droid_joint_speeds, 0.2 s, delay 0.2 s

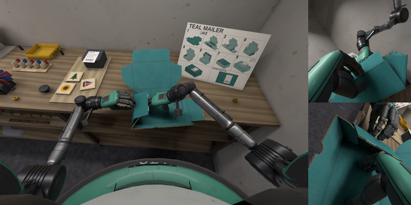R joints 21 25 -40 96 56 -66 -43, 405 -29 877, 1 1 -100, 22 98 1, 83, tips 15 -2 125, 21 95 125, 4 97 125, -12 96 122, -27 97 106. L joints 10 17 -3 71 108 -89 -100, 406 107 926, 6 -80 -60, -4 60 -80, 19, tips 15 -32 124, 20 -64 126, 3 -68 127, -13 -62 122, -28 -64 110. Torso joints 390. Base. Head -1 55. Camera 75 -2 1438, 57 -1 -82, -2 -100 0

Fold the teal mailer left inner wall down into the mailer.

[0.01, -0.01, 0.00, -0.01, 0.00, 0.00, 0.01, 0.30, 0.000, 0.005, 0.000, 0.000, 0.000, 0.000, 0.000, 0.000, 0.000, 0.000, 0.000, 0.000, 0.000, 0.000, 0.000, 0.04, -0.01, -0.01, -0.10, 0.00, -0.02, -0.06, 0.95, 0.000, 0.000, 0.000, 0.002, 0.005, 0.000, 0.003, 0.015, -0.005, 0.000, 0.000, 0.000, 0.000, 0.000, 0.000, 0.000, 0.000, 0.000, 0.00, 0.00, 0.00]
